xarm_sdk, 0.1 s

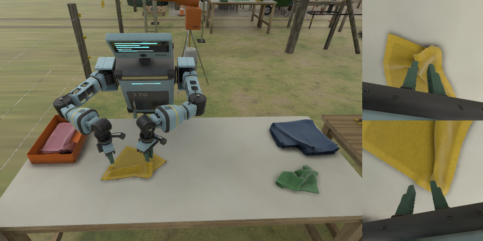R 553 -174 72, 0 4 -100, 89 46 2, 31. L 580 27 101, 0 0 -100, 82 -57 0, 20. Base. Camera 1417 136 931, -81 5 -58, 5 100 1
right.set_servo_cartesian([553.3, -173.6, 72.0, 179.0, -2.1, 117.5])
right.set_gripper_position(241)
left.set_servo_cartesian([579.6, 27.5, 100.7, 179.8, 0.1, 55.2])
left.set_gripper_position(154)
base.move(0.0, 0.0, 0.0)

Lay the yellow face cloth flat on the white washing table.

right.set_servo_cartesian([529.9, -165.4, 72.8, 179.3, -3.3, 110.0])
right.set_gripper_position(226)
left.set_servo_cartesian([579.6, 27.5, 100.6, 179.8, 0.0, 55.1])
